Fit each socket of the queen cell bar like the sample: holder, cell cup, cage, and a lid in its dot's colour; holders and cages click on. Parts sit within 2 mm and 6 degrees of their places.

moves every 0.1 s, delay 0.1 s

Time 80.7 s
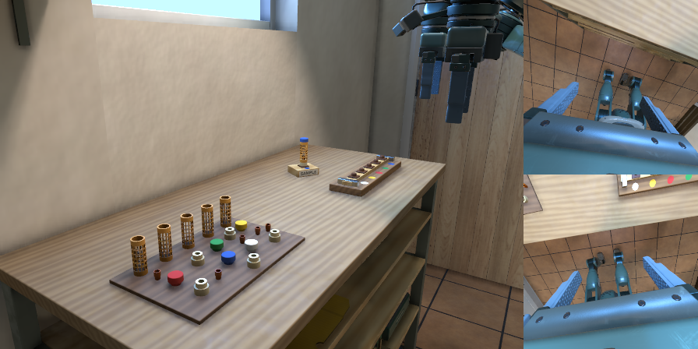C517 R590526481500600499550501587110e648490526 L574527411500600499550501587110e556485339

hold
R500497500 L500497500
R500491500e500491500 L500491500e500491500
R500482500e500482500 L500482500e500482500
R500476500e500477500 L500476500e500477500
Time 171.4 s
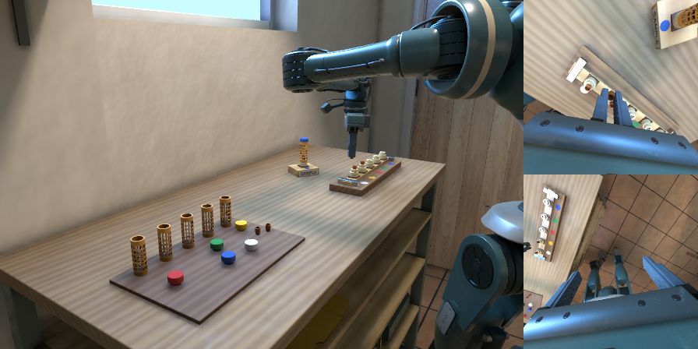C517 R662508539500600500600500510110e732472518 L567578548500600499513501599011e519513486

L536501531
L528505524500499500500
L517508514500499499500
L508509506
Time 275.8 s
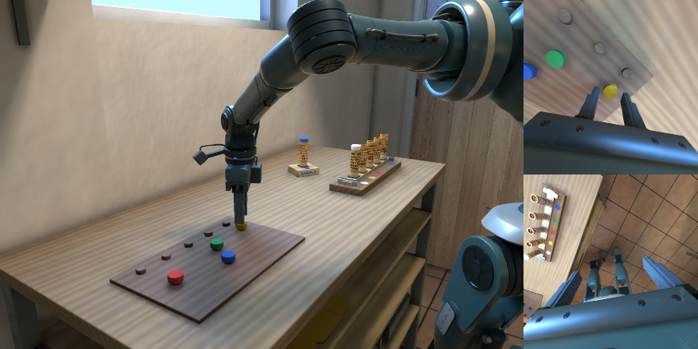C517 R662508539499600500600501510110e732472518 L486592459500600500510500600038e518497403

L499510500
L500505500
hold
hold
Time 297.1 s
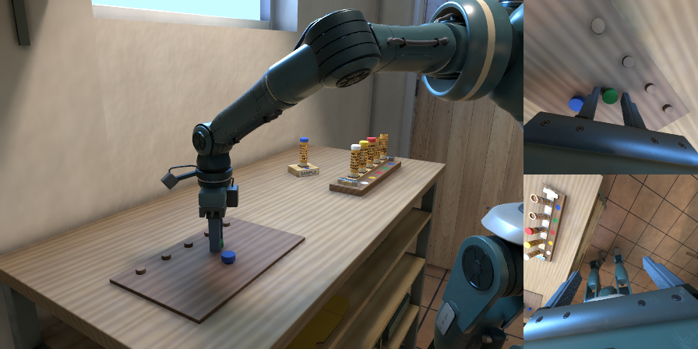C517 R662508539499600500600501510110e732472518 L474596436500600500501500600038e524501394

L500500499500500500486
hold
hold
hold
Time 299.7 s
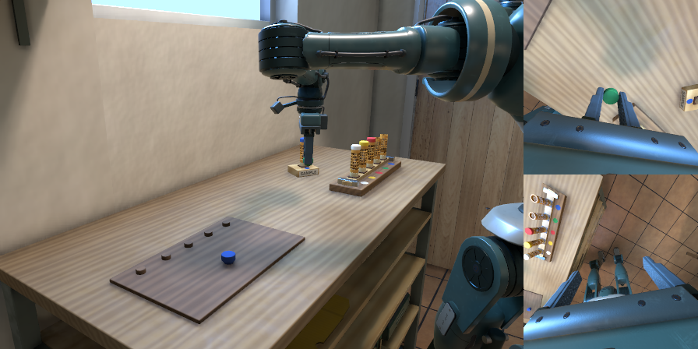C517 R662508539500600500600500510110e732472518 L527572506500600500505500600026e506502438

L537490542
L537490542e508500555
L538490542500501499500e512499553
L538489542e517498554
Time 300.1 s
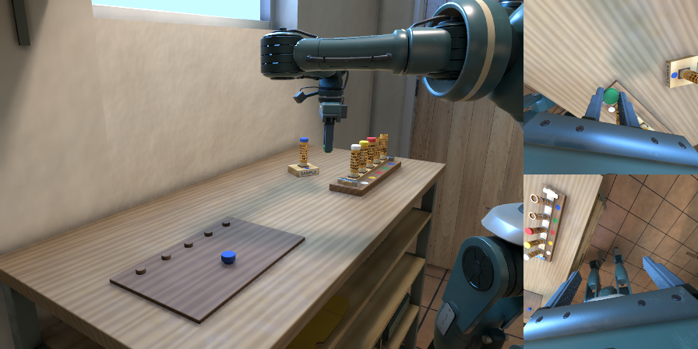C517 R662508539500600500600500510110e732472518 L545567526500600500506500600026e508504461

L538490541500501500500e520497551
L538490541501501500500
L539490541
L539490541501501500500
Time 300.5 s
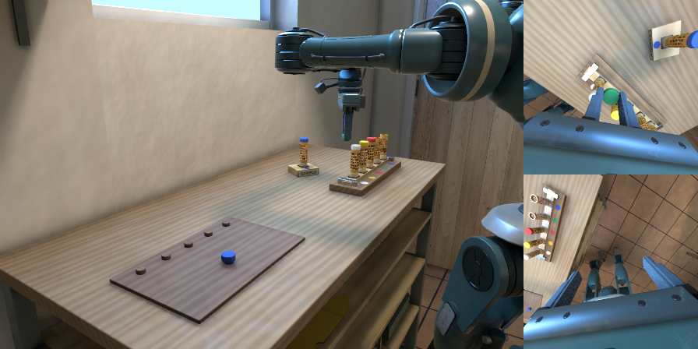C517 R662508539500600500600500510110e732473518 L561563544500600500507500600026e516502483

L540489540
L540490540500501500500
L539494539
L537500536
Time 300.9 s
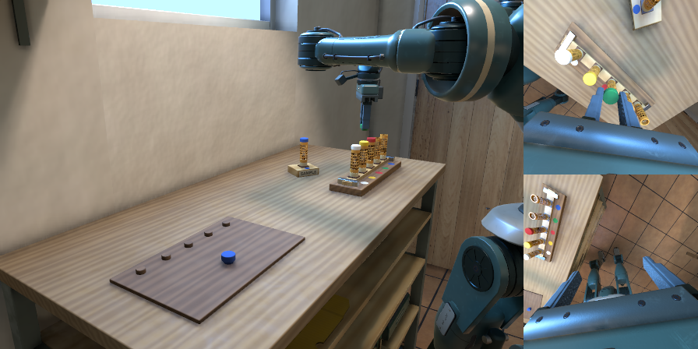C517 R662508539500600500600500510110e732472518 L578558561500600500509500600026e531501501

L528510527501501500500
L518519517
L507520508
L502515503
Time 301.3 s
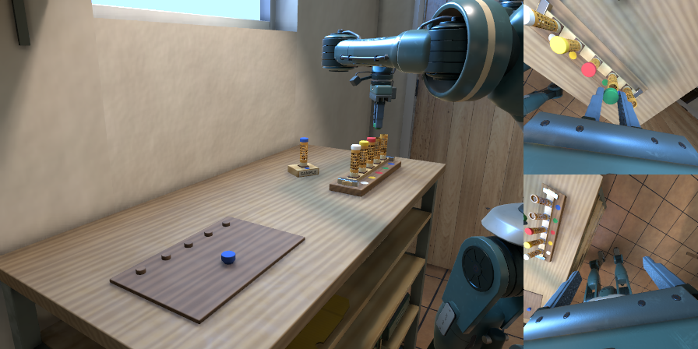C517 R662508539499600500600501510110e732472518 L591562572500600500509500600026e546503512

L500509501
L500505500
hold
L499501499
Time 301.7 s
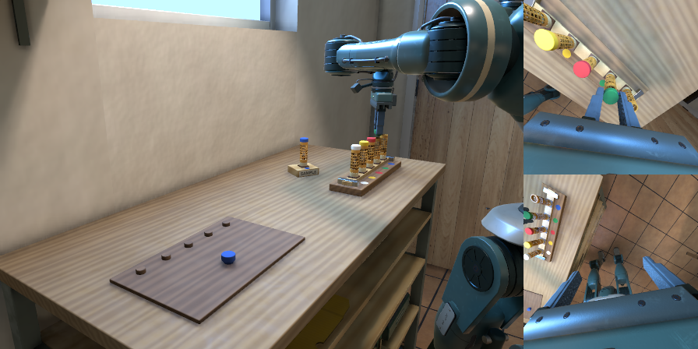C517 R662508539499600500600501510110e732472518 L591566573500600500510500600026e547505512

hold
hold
L500502500
L500504500
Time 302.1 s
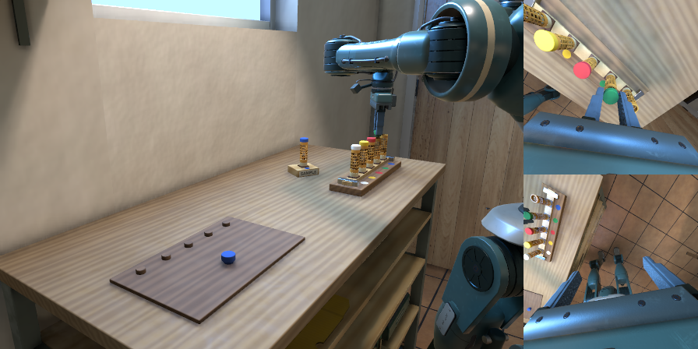C517 R662508539499600500600501510110e732473518 L591566573500600500510500600026e546506512

L500505500
L500505500
L500506500
L500506500
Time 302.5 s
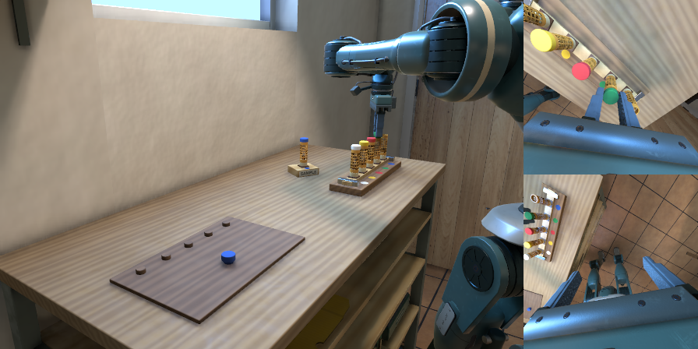C517 R662508539499600500600501510110e732473518 L591568573500600500510500600026e546506512

hold
hold
hold
L500500500500500500512
hold
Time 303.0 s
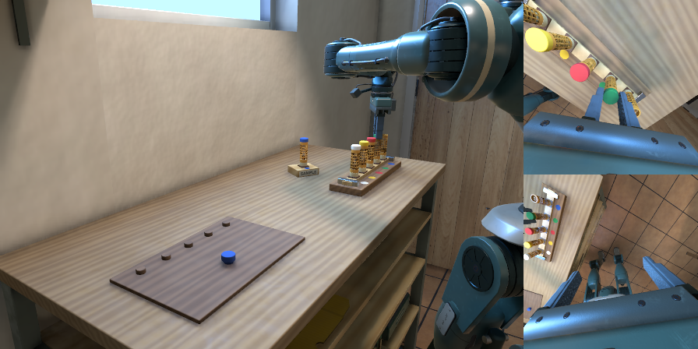C517 R662508539499600500600501510110e732472518 L591570573500600500510500600026e546507512

hold
hold
L500495500
L499486500
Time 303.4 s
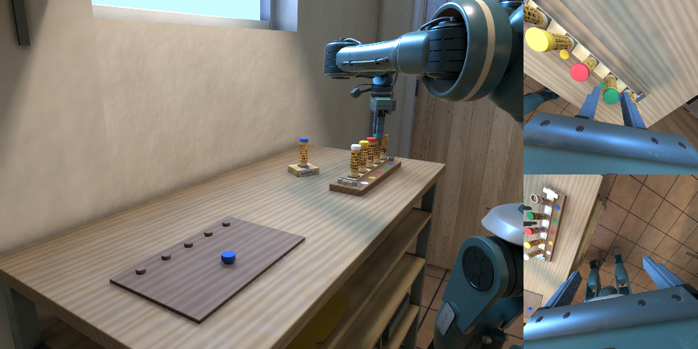C517 R662508539499600500600501510110e732472518 L591570573500600500510500600038e546507512

L494478496
L485477488
L474483478500499500500
L464493470500498500500
